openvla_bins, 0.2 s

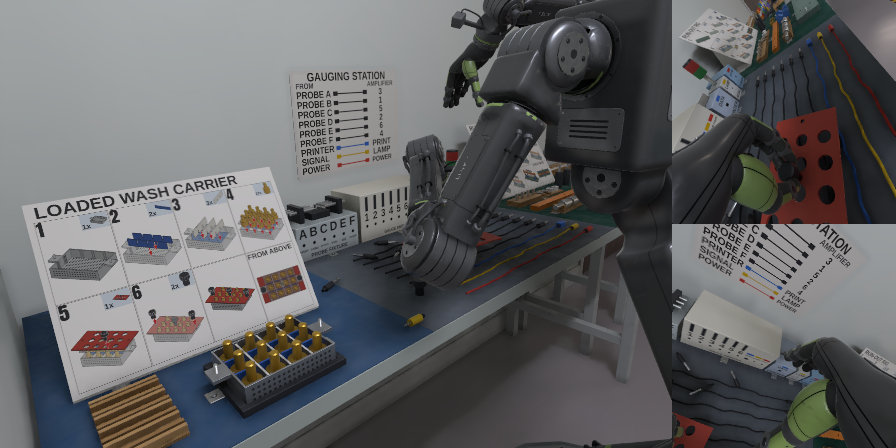R 309 -295 1030, 6 96 28, -39 -24 89, 96, tips 15 -12 123, 21 106 124, 4 106 125, -13 107 122, -28 104 102. L 275 6 996, 11 93 34, -58 33 -74, 16, tips 15 -30 124, 24 -59 125, 6 -61 125, -10 -40 60, -21 -39 55. Base. Camera 394, -6 -96 -29

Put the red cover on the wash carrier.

128 128 128 128 128 128 255 128 128 128 128 128 128 128 128 128 128 128 128 128 128 128 105 120 106 128 125 127 1 129 123 125 128 131 127 128 130 127 128 127 127 128 128 127 128 128 128
